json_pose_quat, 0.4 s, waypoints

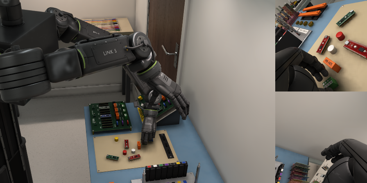R 560 -100 502, 0 0 -100, 100 0 0, 81, tips 13 -10 103, 18 89 104, 3 90 105, -11 90 102, -24 88 86. L 430 298 28, 0 0 -100, -8 100 0, 19, tips 13 -23 105, 20 -55 106, 5 -55 105, -8 -34 55, -18 -32 50. Base. Camera 640 -829 1020, -19 82 -54, 97 24 3
{"right": {"position": [0.560, -0.100, 0.502], "rotation": [0.000, -0.707, -0.707, 0.002], "gripper": 0.081, "thumb": [0.013, -0.010, 0.103], "index": [0.018, 0.089, 0.104], "middle": [0.003, 0.090, 0.105], "ring": [-0.011, 0.090, 0.102], "little": [-0.024, 0.088, 0.086]}, "left": {"position": [0.430, 0.298, 0.028], "rotation": [0.001, 0.040, -0.999, 0.000], "gripper": 0.019, "thumb": [0.013, -0.023, 0.105], "index": [0.020, -0.055, 0.106], "middle": [0.005, -0.055, 0.105], "ring": [-0.008, -0.034, 0.055], "little": [-0.018, -0.032, 0.050]}, "base": [0.000, 0.000, 0.000]}

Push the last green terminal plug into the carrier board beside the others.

{"right": {"position": [0.560, -0.101, 0.502], "rotation": [0.001, -0.707, -0.707, 0.001]}, "left": {"position": [0.430, 0.298, 0.019], "rotation": [0.001, 0.041, -0.999, -0.001], "gripper": 0.000, "thumb": [0.013, -0.031, 0.105], "index": [0.020, -0.045, 0.106], "middle": [0.005, -0.047, 0.105], "ring": [-0.008, -0.034, 0.056]}}
